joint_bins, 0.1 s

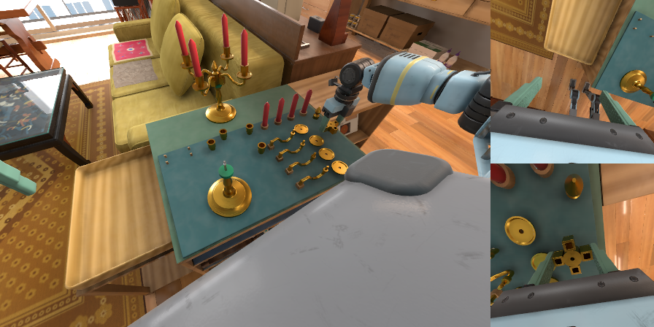R joints 101 77 -84 76 89 -75 6, 473 -603 53, 1 0 -100, -12 -99 0, 66. L joints 130 47 -76 109 -78 107 -116, 473 224 306, 0 0 -100, 0 -100 0, 110. Torso joints 344. Base. Head -32 54. Camera 197 -39 534, 50 -31 -81, -53 -85 0

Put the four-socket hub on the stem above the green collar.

130 130 131 143 125 123 141 128 128 128 128 128 128 128 128 255 128 128 128 128 128 128
